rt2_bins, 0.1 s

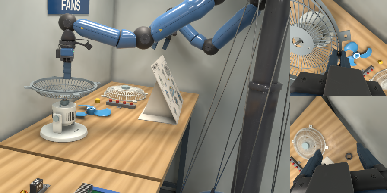R 638 -81 1134, 29 7 -96, 1 -100 -7, 94. L 436 711 1064, 0 -1 -100, 80 -60 0, 11. Base. Camera -727 1434 1376, 67 -69 -27, -70 -71 8

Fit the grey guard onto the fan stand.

0 128 128 128 128 128 128 0 128 128 120 128 128 128 254 128 128 128
